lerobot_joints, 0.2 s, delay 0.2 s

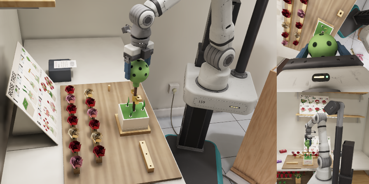R joints 48 12 105 0 63 79, 373 -343 285, 0 0 -100, -80 60 0, 89. Torso joints 487. Base. Camera 1344 -227 870, -82 -9 -57, -16 98 8
{"j1.pos": 47.8, "j2.pos": 11.7, "j3.pos": 105.2, "j4.pos": 0.4, "j5.pos": 63.3, "j6.pos": 79.2, "grip.pos": 81, "t1.pos": 487.2, "forward.pos": 0.0, "left.pos": 0.0, "turn_left.pos": 0.0}

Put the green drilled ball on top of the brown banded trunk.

{"j1.pos": 47.8, "j2.pos": 14.0, "j3.pos": 108.7, "j4.pos": 0.4, "j5.pos": 57.4, "j6.pos": 79.1, "grip.pos": 71, "t1.pos": 487.2, "forward.pos": 0.0, "left.pos": 0.0, "turn_left.pos": 0.0}
